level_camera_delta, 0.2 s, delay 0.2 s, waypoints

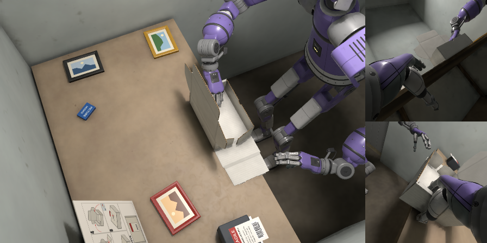R 126 1274 750, -13 99 -7, 38 -2 -93, 64, tips 15 7 125, 21 86 126, 4 86 125, -12 87 122. L 399 1314 471, -80 59 8, 59 81 -9, 96, tips 15 13 123, 21 -106 124, 4 -107 125, -13 -106 121. Base. Camera 2092, 0 90 44, 100 0 0

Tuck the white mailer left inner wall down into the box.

R501510500503501501504t500500500i501509500m500500500r500500500 L470539502500464530500t500500500i500500500r501501500 B500500500
